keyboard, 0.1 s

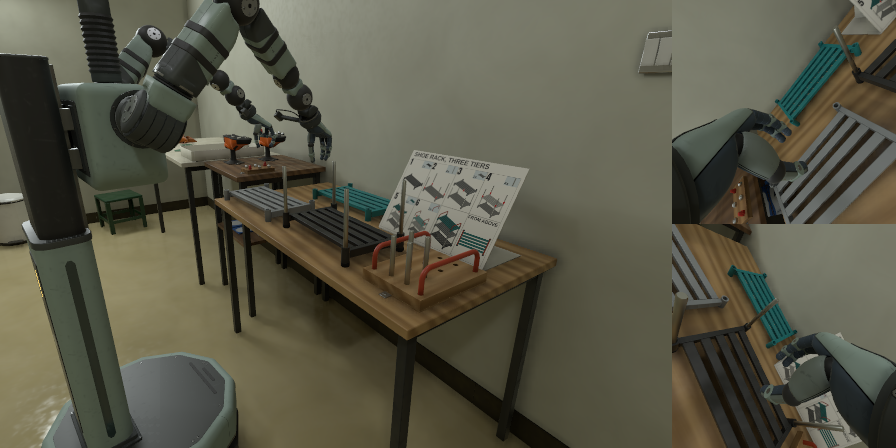R -52 183 1145, 0 100 0, 59 1 81, 39, tips 13 13 105, 20 65 106, 5 65 105, -8 34 55. L -271 181 1438, 0 100 0, -83 0 -56, 40, tips 13 -13 104, 20 -65 105, 5 -66 106, -8 -34 56. Base. Camera 1147, 0 33 94, 100 -1 0

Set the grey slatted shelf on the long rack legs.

R> w1 L> w1 B 11 28 0.7
